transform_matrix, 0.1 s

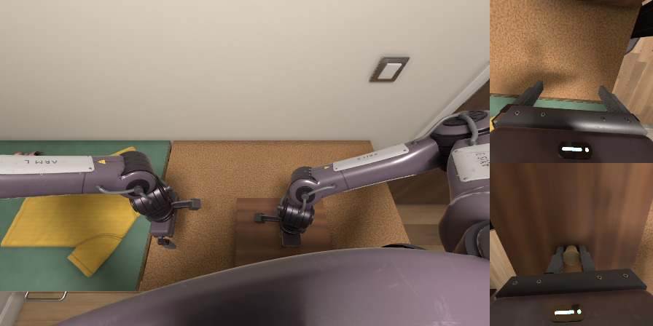R 281 -182 78, 0 0 -100, 97 -23 0, 29. L 371 140 137, 0 0 -100, -97 23 0, 110. Base. Camera 124 -16 800, 53 -13 -84, -23 -97 0
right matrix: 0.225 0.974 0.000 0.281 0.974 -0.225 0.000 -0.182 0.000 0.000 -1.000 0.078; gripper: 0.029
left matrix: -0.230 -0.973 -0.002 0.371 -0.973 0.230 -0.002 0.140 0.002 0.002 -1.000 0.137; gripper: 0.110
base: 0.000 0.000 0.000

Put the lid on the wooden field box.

right matrix: 0.225 0.974 -0.001 0.281 0.974 -0.225 0.001 -0.181 0.000 -0.001 -1.000 0.076; gripper: 0.048
left matrix: -0.230 -0.973 -0.002 0.371 -0.973 0.230 -0.001 0.139 0.002 0.002 -1.000 0.137
